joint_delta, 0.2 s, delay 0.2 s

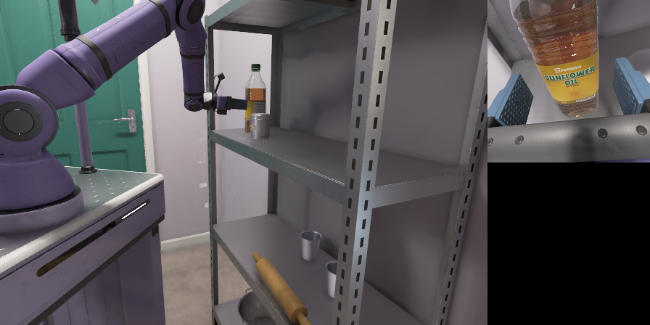R joints -53 50 40 99 49 -82 132, 497 651 1151, 87 48 -10, 48 -88 0, 94. Camera 795 -520 1206, -23 94 -24, 97 24 1

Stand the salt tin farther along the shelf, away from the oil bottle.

R537479534583602474535501
